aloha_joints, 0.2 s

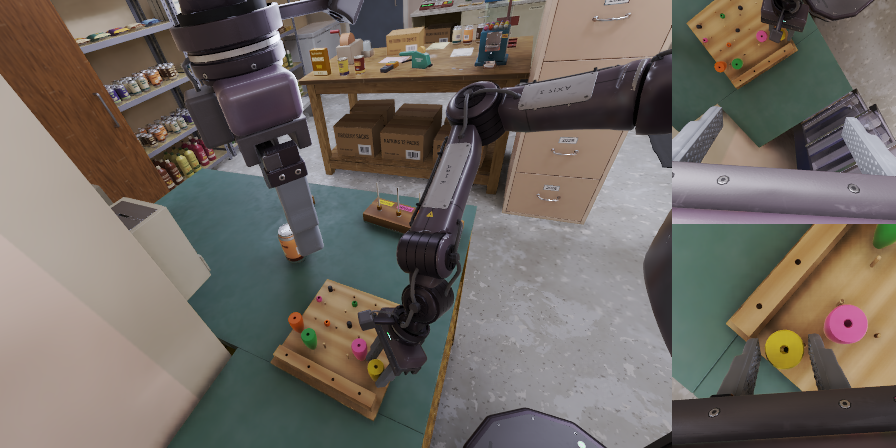R joints 77 23 -112 100 -38 -33 -63, 469 32 58, 40 30 -87, 61 -79 0, 43. L joints 159 1 -146 82 -52 75 -154, 504 87 513, 0 0 -100, -71 71 0, 110. Torso joints 834. Base. Camera 348 277 677, 38 -66 -64, -91 -37 -17
[2.781, 0.015, -2.552, 1.436, -0.914, 1.306, -2.696, 1.00, 1.348, 0.399, -1.956, 1.753, -0.656, -0.579, -1.100, 0.39, 0.834, 0.000, 0.000, 0.000]

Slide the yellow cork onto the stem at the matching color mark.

[2.781, 0.015, -2.553, 1.436, -0.914, 1.306, -2.697, 1.00, 1.349, 0.400, -1.956, 1.754, -0.656, -0.577, -1.100, 0.26, 0.834, 0.000, 0.000, 0.000]
